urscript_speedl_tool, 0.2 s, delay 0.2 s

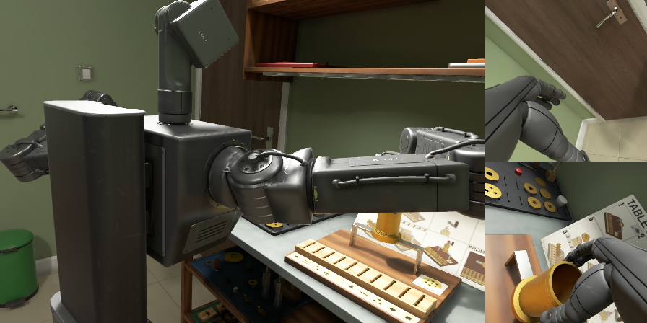R 399 286 783, 0 100 -2, 19 2 98, 63, tips 13 2 105, 20 78 105, 5 78 105, -8 34 52, -18 33 47. L -411 225 1214, 10 94 32, -28 34 -90, 81, tips 13 10 103, 18 -89 104, 3 -90 105, -11 -90 102, -24 -88 86. Base. Camera 1304, 1 24 97, 100 -6 0

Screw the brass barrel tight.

speedl(in_tool([0.000, -0.001, -0.002, -0.01, -0.01, -1.89]), a=5) # right
rq_move(62) # right
set_thumb([0.000, 0.000, 0.000]) # right
set_index([0.000, 0.000, 0.000]) # right
set_middle([0.000, 0.000, 0.000]) # right
set_ring([0.000, 0.001, 0.007]) # right
set_little([0.000, 0.000, 0.000]) # right
speedl(in_tool([0.000, 0.000, 0.000, 0.00, 0.00, 0.00]), a=5) # left
rq_move(0) # left
set_thumb([0.000, 0.000, 0.000]) # left
set_index([0.000, 0.000, 0.000]) # left
set_middle([0.000, 0.000, 0.000]) # left
set_ring([0.000, 0.000, 0.000]) # left
set_little([0.000, 0.000, 0.000]) # left
set_base([0.000, 0.000, 0.00])
